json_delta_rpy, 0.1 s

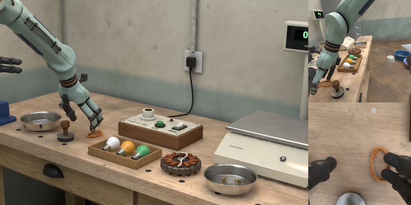R 746 -20 54, 45 10 -89, 7 -99 -8, 78, tips 0 -51 177, 15 50 178, -15 50 178. L 515 139 248, 19 -98 -7, -98 -19 -3, 152, tips 0 92 177, 15 -91 178, -15 -91 178. Camera -505 -1261 624, 77 57 -28, 60 -80 1

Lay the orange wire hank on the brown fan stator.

{"right": {"position": {"x": 2.5, "y": -7.0, "z": 0.6}, "rotation": {"roll": -0.9, "pitch": 3.4, "yaw": 0.6}, "grip": 0.43, "thumb": {"thumb_x": 0.0, "thumb_y": 3.1, "thumb_z": -4.5}, "index": {"index_x": 0.0, "index_y": -3.6, "index_z": -4.0}, "middle": {"middle_x": 0.0, "middle_y": -3.6, "middle_z": -4.0}}}
